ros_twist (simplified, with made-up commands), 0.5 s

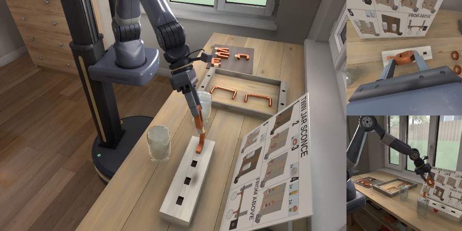R 464 -439 239, 44 -35 -83, -2 -92 39, 53. Base. Camera 530 -987 695, -19 73 -66, 97 24 -1

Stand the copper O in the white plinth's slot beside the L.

twist: {linear: {x: -0.037, y: -0.108, z: -0.115}, angular: {x: 0.45, y: 0.25, z: -0.24}}
gripper: {position: 0.044}
cmd_vel: {linear: {x: 0.000, y: 0.000}, angular: {z: 0.000}}
